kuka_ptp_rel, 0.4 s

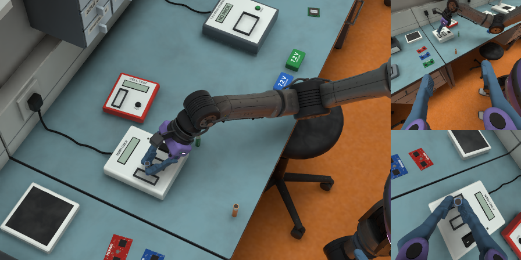R joints 33 28 -9 83 -149 74 -1, 661 -382 91, 63 6 -77, 10 -100 0, 12. L joints 46 41 -35 127 -96 69 1, 416 66 276, 20 -81 -55, -93 -34 17, 100. Torso joints 291. Camera 833 337 1374, -20 -51 -84, -95 33 3

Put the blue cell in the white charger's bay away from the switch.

R: PTP_REL {A1 -0.04, A2 -0.54, A3 -0.55, A4 -2.39, A5 -0.24, A6 -2.33, A7 -0.68}
R: GRIP(0.0)
